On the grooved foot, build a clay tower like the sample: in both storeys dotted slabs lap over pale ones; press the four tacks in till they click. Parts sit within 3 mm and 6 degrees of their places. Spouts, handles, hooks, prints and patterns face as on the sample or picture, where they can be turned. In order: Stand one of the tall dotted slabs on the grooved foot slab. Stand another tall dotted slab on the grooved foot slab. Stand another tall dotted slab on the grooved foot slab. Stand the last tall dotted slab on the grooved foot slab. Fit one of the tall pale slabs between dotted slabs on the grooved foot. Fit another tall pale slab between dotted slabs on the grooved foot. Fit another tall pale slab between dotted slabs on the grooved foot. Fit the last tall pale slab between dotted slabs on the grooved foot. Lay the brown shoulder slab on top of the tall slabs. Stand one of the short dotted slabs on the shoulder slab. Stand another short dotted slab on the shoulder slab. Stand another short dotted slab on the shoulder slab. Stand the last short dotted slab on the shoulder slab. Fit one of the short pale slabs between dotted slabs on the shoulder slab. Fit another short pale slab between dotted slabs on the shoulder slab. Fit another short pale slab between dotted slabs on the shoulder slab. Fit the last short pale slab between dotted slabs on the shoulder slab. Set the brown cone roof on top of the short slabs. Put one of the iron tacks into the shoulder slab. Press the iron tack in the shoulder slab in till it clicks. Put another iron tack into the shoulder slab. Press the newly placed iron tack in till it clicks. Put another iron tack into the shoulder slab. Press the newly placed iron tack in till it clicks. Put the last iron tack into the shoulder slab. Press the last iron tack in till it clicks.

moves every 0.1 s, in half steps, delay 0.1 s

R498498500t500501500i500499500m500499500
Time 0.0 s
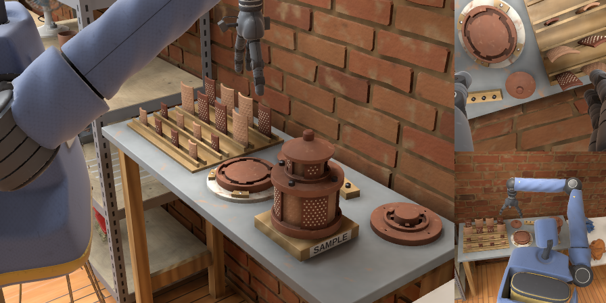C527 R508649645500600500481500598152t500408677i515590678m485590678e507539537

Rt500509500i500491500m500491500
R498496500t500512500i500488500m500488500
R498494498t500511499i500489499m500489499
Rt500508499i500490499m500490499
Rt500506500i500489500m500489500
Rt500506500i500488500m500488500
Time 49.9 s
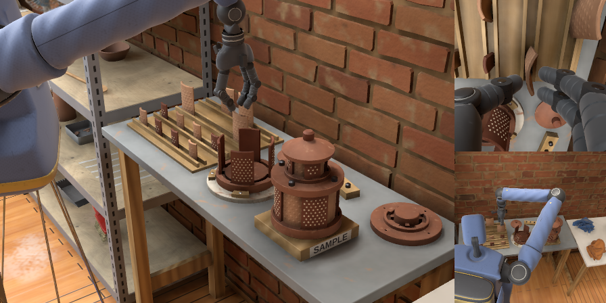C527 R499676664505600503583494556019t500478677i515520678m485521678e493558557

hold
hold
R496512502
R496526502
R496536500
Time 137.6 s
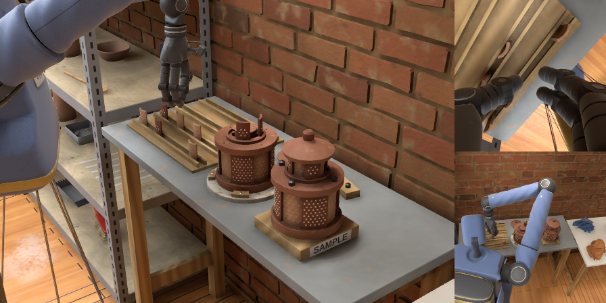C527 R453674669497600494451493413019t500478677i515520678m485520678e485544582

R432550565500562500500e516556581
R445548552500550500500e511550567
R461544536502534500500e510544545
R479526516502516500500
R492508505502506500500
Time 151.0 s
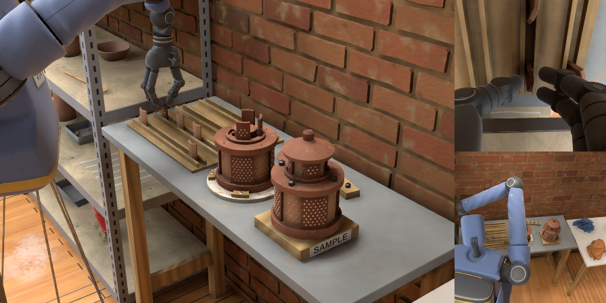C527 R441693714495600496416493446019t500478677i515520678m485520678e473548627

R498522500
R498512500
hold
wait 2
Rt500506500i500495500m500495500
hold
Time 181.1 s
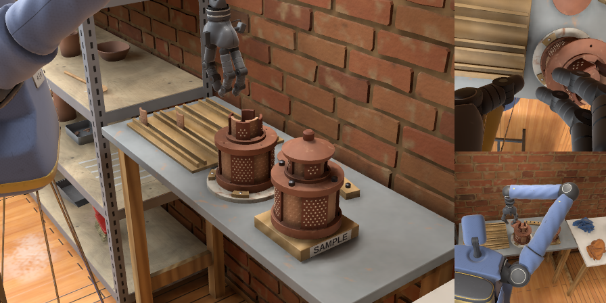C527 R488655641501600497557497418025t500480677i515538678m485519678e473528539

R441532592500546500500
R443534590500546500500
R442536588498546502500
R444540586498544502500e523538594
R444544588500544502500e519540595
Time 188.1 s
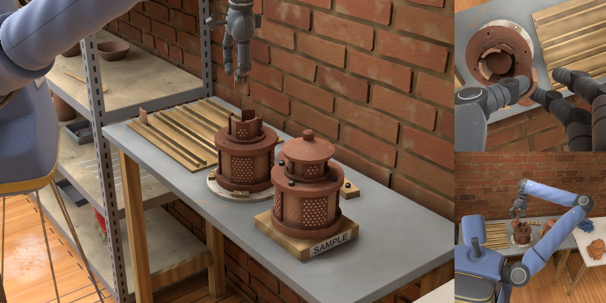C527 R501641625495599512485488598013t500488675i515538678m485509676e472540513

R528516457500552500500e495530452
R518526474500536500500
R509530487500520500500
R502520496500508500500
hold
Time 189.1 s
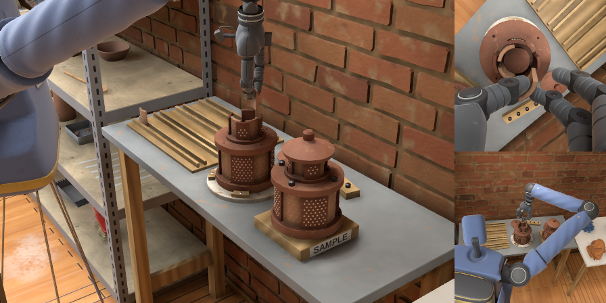C527 R507648616499599513521487597013t500488675i515538678m485509676e471548502

R498528502504508500500
R500538504
R501538506502504500500
R501534506e510518501
R500528504
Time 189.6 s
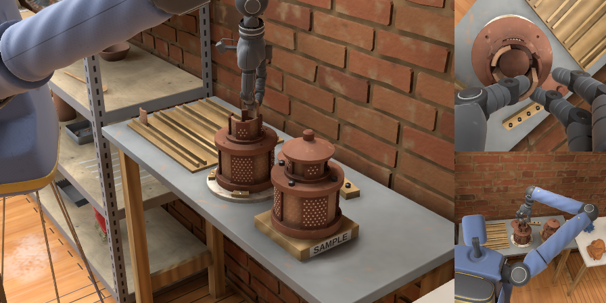C527 R508656617500599515525485596013t500488675i515538678m485509676e474553501

R498522502
R496518502
R498512500
R498508500
R498504502
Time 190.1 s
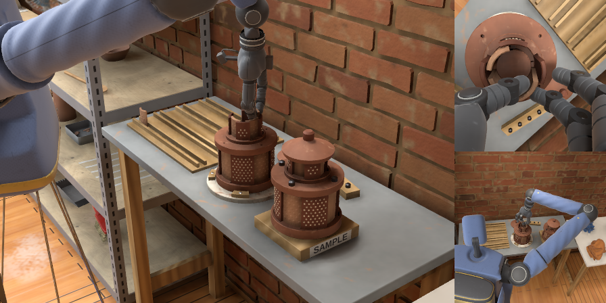C527 R508662617500599515525485596013t500488675i515538678m485509676e476556501

R498502502500504500500
R498500500500510500500
R500500498498514500500
R500502502492512499500
R499504508488508499500
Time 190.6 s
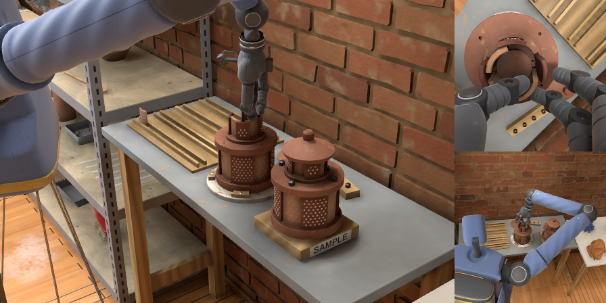C527 R508663616501599514532486594013t500488675i515538678m485509676e476557501

R497508512484508500500
R497510512482510498500
R497506508488506499500e512486543
hold
hold
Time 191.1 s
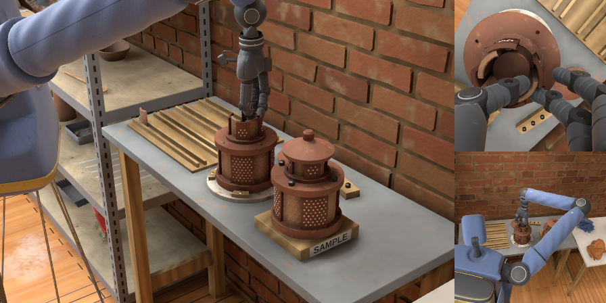C527 R508665618501600502538497593013t500488675i515538678m485509676e480552514

hold
R498498502t500498499m500502499
hold
hold
Rt500497500m500503501
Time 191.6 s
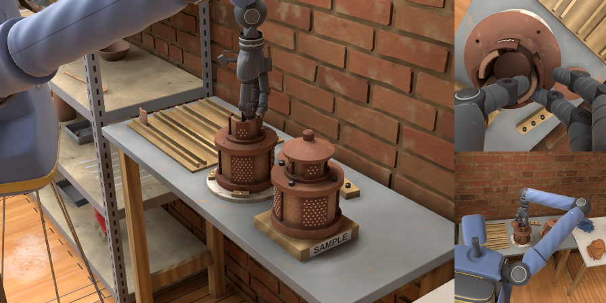C527 R508666618501600503538497593015t500487674i515538678m485511675e480552514

Rt500496500m500504501
Rt500496501m500504501
Rt500496502m500504502
Rt500498501m500504501
Rt500498501m500503501
Rt500499501m500502501
hold
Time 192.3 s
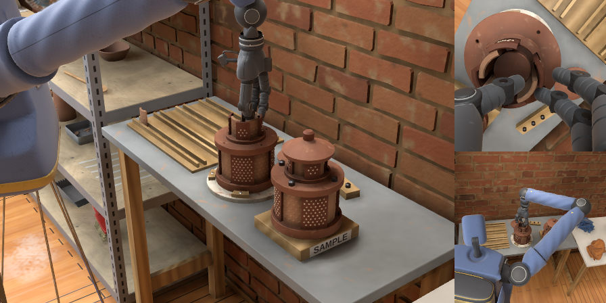C527 R508666618501600503538497593025t500480676i515538678m485518677e480552514

Rm500501501
R496492502
R496464502e478458506
R494434505498496500500e465432510
R480432518498482498500e471444515
R465454534500464498500e488468521
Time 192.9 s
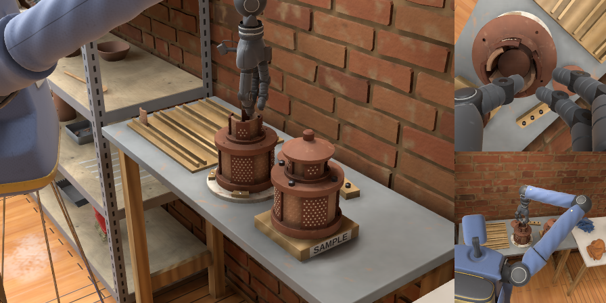C527 R508657618501600502535497593026t500480677i515538678m485519678e476544515

R451476549500446500500e497476532
R440488562500434500500e502478544
R434500567500428500500e507484552
R430504567500426500500e509486553
R432508565500426500500e509490555
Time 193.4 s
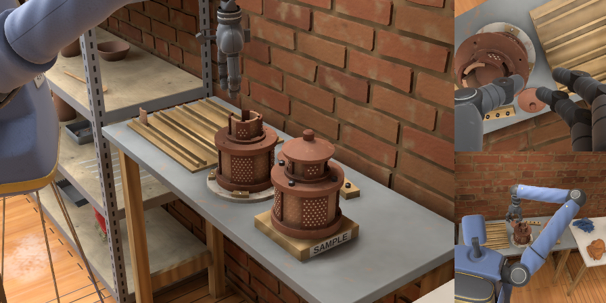C527 R494653633501600503481497598026t500480677i515538678m485519678e474536526

R432512565502426500500e519506554
R434516567502428502500e524512556
R432518567502426502500
R432518567502426500500
R432520567502426500500e507498576
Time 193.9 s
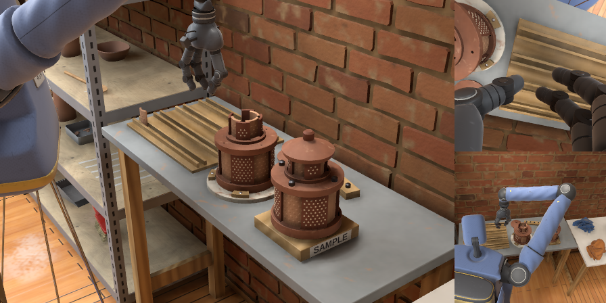C527 R477657651499600503423497563026t500480677i515538678m485519678e478534543

R432522567500426500500e506496580
R432522567500426502500e504498582
R432524569502426502500e502502582
R434526567502426502500e500504586
R432528567502426502500e497504589
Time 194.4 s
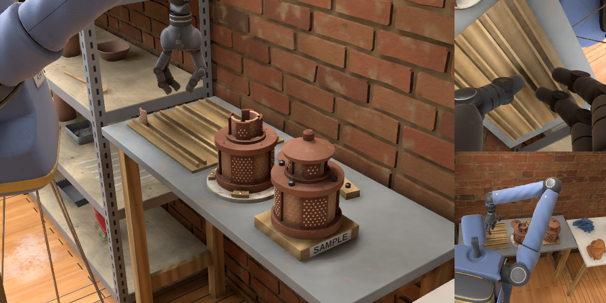C527 R459664669497600502400497499026t500480677i515538678m485519678e479533566

R432530567502428502500e491504593
R432534567502426502500
R434534567502426502500
R432538567502426502500
R432540567500428500500e474510605
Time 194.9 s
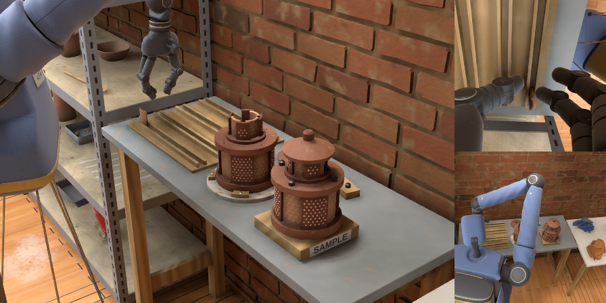C527 R442673687495600499423495436026t500480677i515538678m485519678e476533593

R436544563500430500500e468510604
R441546558502436502500e469516595
R456546543502454502500
R473540527502470502500
R487522511502486500500
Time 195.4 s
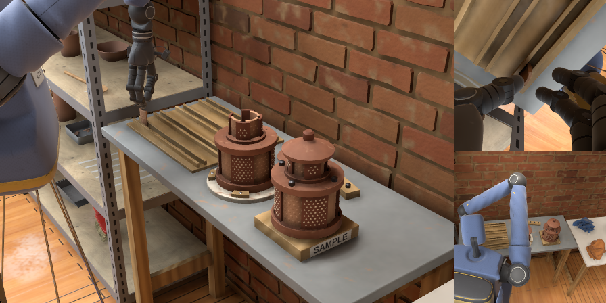C527 R428686702495600496468494405026t500480677i515538678m485519678e469537620

R496506502
hold
hold
R496510502
R496522502500502500500
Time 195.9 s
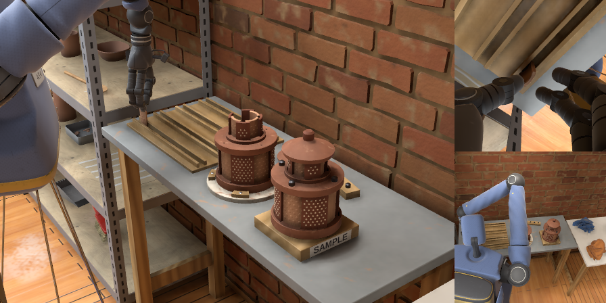C527 R427688703496600496472495404026t500480677i515538678m485519678e469539623

R498530502
R500530500
R498528500
R496522500
R496510500
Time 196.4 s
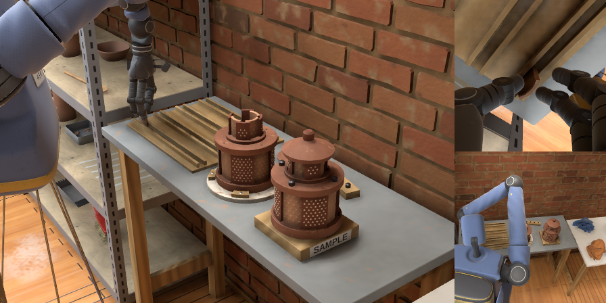C527 R427696703495600496471495404026t500480677i515538678m485519678e470544626

R498502500
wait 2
Rt500504500m500495499
hold
Rt500505500m500495499
Rt500505499m500495499
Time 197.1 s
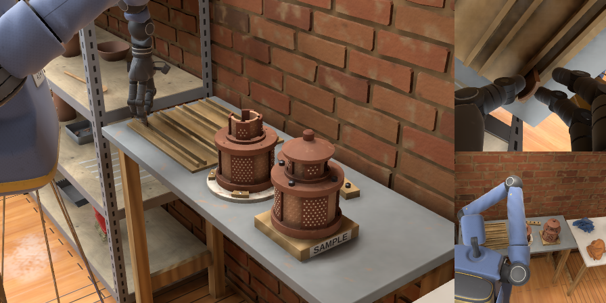C527 R427697703496600496471495404021t500483677i515538678m485516678e471545627

Rt500506499m500495499
Rm500495499
Rm500495498
Rt500503499m500494498
Rt500504499m500494497
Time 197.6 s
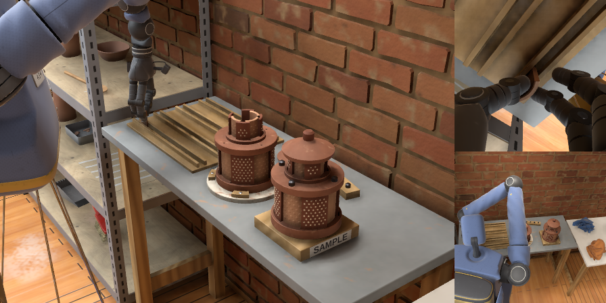C527 R427697703496600496471495404013t500489676i515538678m485510677e471545627

Rt500505499m500494497
Rt500505499
hold
R498492498t500502499m500496499
R500464496500502500500e494476480
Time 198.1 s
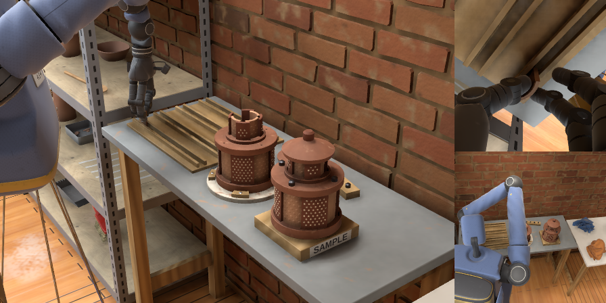C527 R427697703496600496471495404011t500490676i515538678m485510676e471545627

R505432491500506500500t500501498e490456463
R523418472498514500500t500500499e501450434
R545420449498524500500e513456410
R558428434498532500500t500502499e520462394
R561434428496536500500
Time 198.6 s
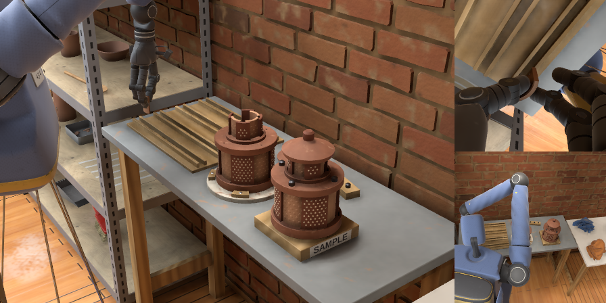C527 R432681697495600496461495408013t500488676i515538678m485509676e470535613

R563438425496538498500
R563442425496538498500
R563448425496538500500e506478397
R565448425494538501500
R565450425494538501500
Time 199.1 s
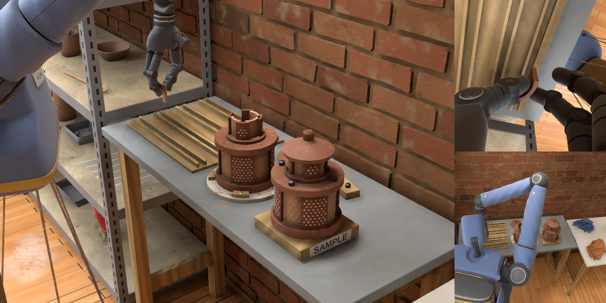C527 R449665677494600497432493427013t500488676i515538678m485509676e474527583

R567452423496538498500
R567454423496538498500e492490402
R567456423494540501500e489490407
R567458423494540501500e489496411
R569460423496540500500e487498413
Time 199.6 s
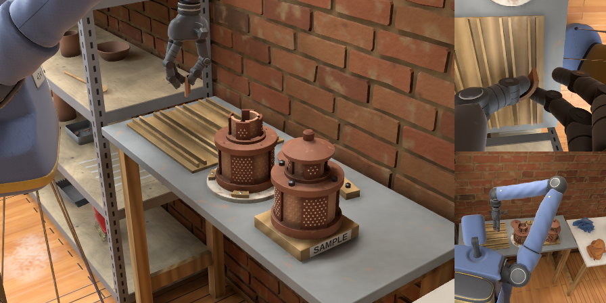C527 R467653655492600496411491456013t500488676i515538678m485509676e472524556

R571462421496540500500e486500415
R571466421496542500500e486504421
R570470419496542500500e487508425
R570476419496542500500e489514431
R571490421496540502500e494520436
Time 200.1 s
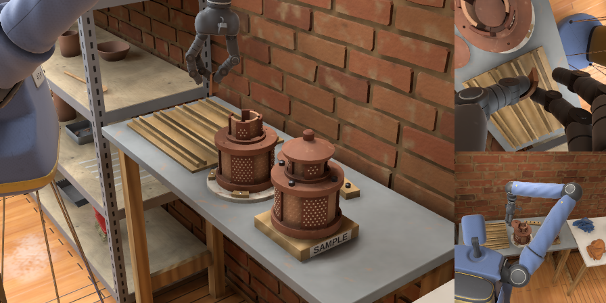C527 R486644633489599498401489492013t500488676i515538678m485509676e468524532

R565504427496538502500e499524446
R545520449496526500500
R524528474496514498500
R505520493
R498506500
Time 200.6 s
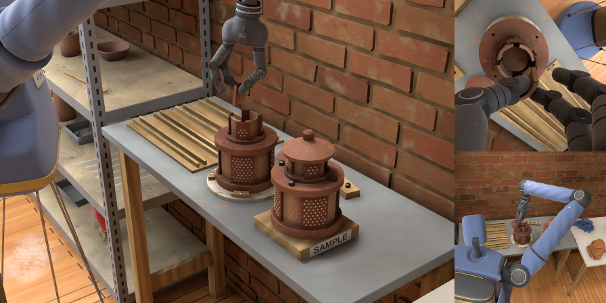C527 R500647616486599499403487520013t500488676i515538678m485509676e468530520

R496498500500500498500
hold
R498500502
R498514504500504502500
R498528504498508504500
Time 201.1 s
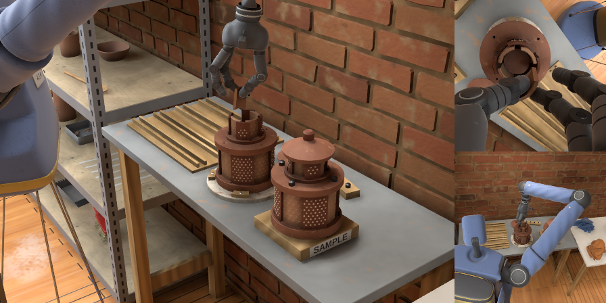C527 R500648616487599499403488521013t500488676i515538678m485509676e468531519

R496536504
R494536505500504500500
R492532505
R494528505e512516503
R496522504
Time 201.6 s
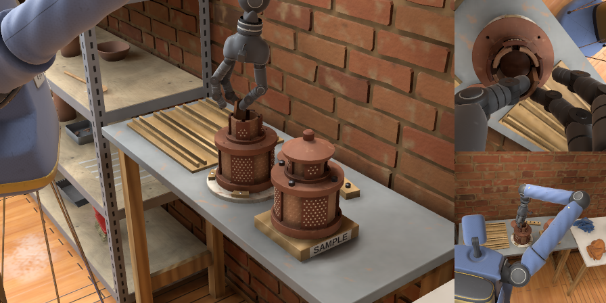C527 R500657617485599499404486525013t500488676i515538678m485509676e473536520

R498516504
R496512502
R496510500
R498506500
R498502502500504500500
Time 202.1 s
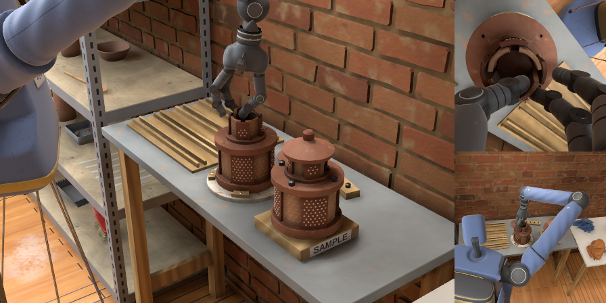C527 R499663617485599499404486525013t500488676i515538678m485509676e474539520

R500500504500510500500
R500500504500512498500
R496502504501512494500
R492504503501510488500
R488506501500508484500
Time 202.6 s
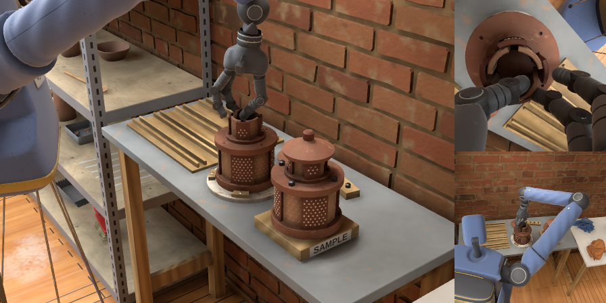C527 R500663618487599501406488532013t500488676i515538678m485509676e475540519

R486508501500508482500
R490506501501506488500
hold
R498498502
hold
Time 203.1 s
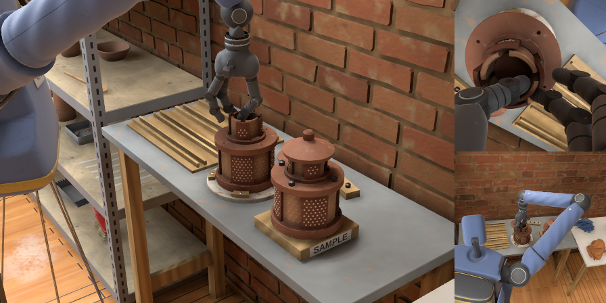C527 R498665618498600501407498538012t500489676i515538678m485509676e474540517

Rt500498499m500502499
hold
hold
Rt500498500m500502500
Rt500496501m500502500
Rt500496501m500503500
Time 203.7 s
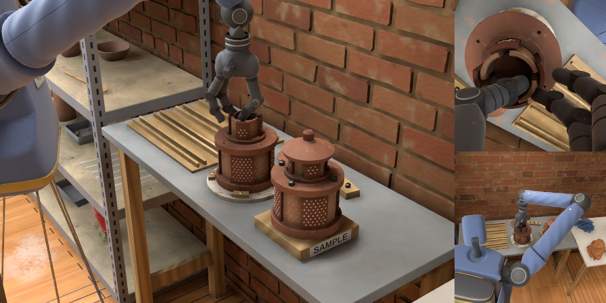C527 R498665618498600501407498538016t500486675i515538678m485511676e474540517

Rt500496501m500504501
Rt500497501m500504502
hold
Rm500503501
Rt500499500m500502501
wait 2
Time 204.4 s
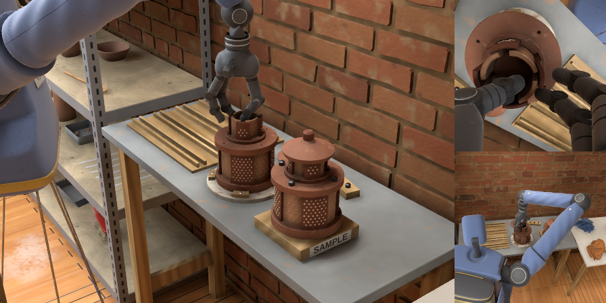C527 R498665618498600501407498538025t500481676i515538678m485518678e474540517

R498474502e490486499
R500450500e480472496
R507440491498494498500
R517446484498488496500
R524464480498486496500
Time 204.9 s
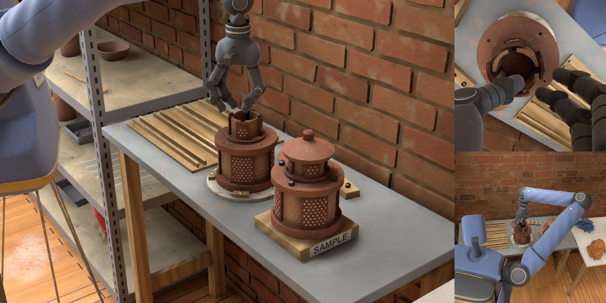C527 R500656616499600501406499535025t500480676i515538678m485518678e470535516

R524484478498488498500
R515496486
R504498498500498498500
hold
hold
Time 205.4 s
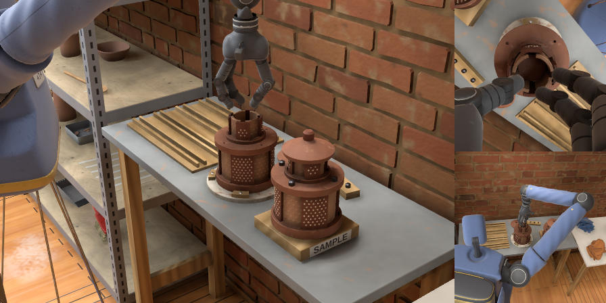C527 R504653612500600500404500528025t500480676i515538678m485518678e468533514

hold
R498498500
R511494513t500487500i500493500m500513500
R536486535
R558486557m500511500e523496566
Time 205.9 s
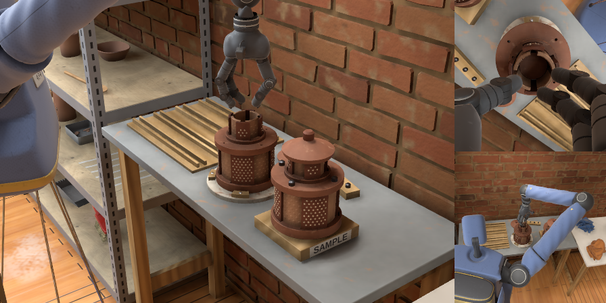C527 R506652614501600500404500528033t500474676i515535678m485524678e468533515

R573492571t500496500e530498583
R578504575e537510587
R578516575e541520586
R573536569e542534584
R566554562e544544576
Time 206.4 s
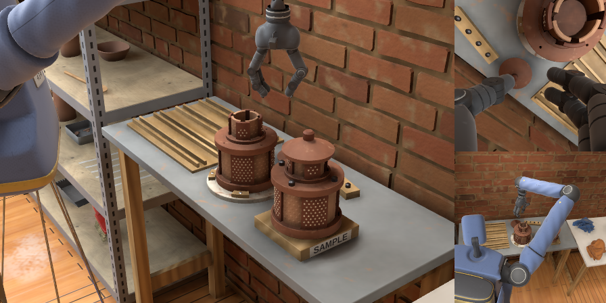C527 R526654632500600500404500528041t500467676i515531678m485531678e476534536

R555574551e545554566
R542588542e546562554
R529598531e544568540
R518602520502500498500e541570528
R509594511e534562519
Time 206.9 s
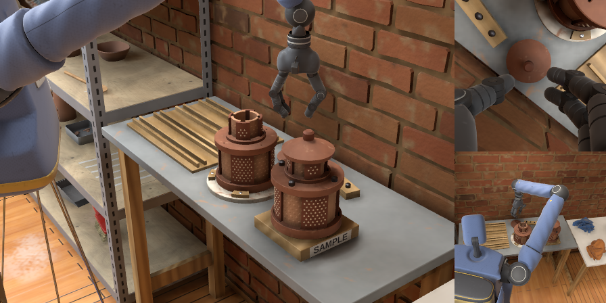C527 R539676643500600499404500528041t500467676i515531678m485531678e487547553

R503576506
R498544502
R496518500
hold
hold
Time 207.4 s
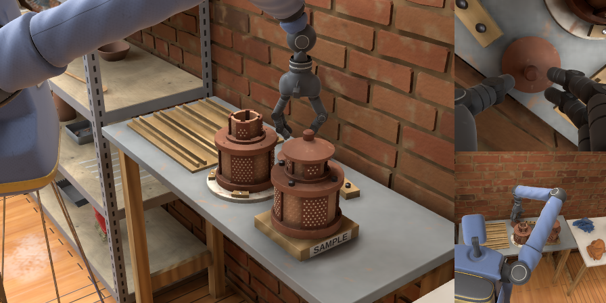C527 R541690644500600500404500528041t500467676i515531678m485531678e493557556

hold
hold
R498522498
R500542496
R500546498
R500528502
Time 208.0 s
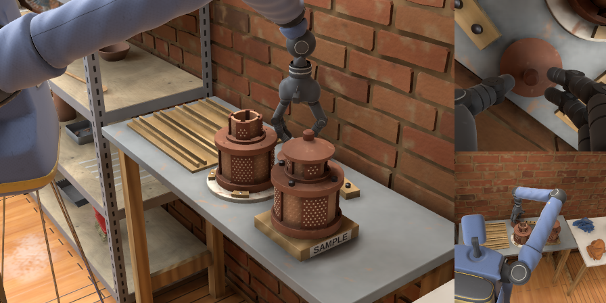C527 R541695643500600500404500528041t500467676i515531678m485531678e494560556

R496514502
hold
hold
hold
R498498500
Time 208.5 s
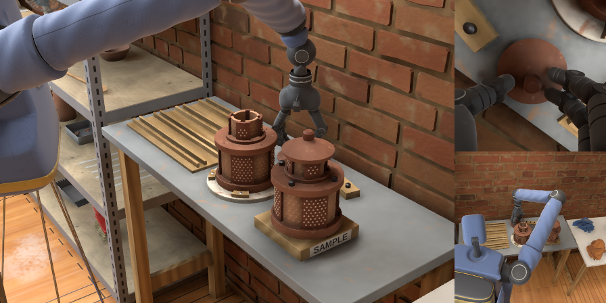C527 R541700643500600500404500528041t500467676i515531678m485531678e495563556

hold
Rt500505500i500496500m500495500
hold
Ri500496500m500495500
Rt500505500i500496500m500495500
Ri500496500m500495500
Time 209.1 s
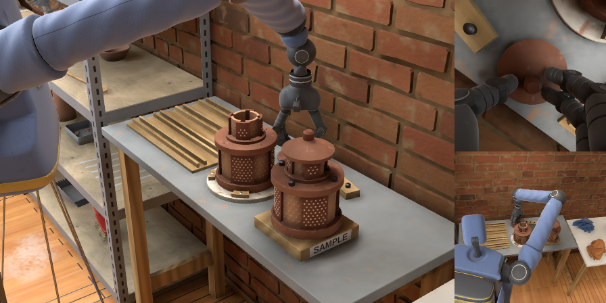C527 R541700643500600500404500528032t500472676i515527678m485526678e495563556

Rt500504500i500496500m500495500
Rt500504500i500496500m500495500
Rt500504500i500496500m500494499
Rt500504500i500496500m500494499
Rt500504500i500496500m500494499
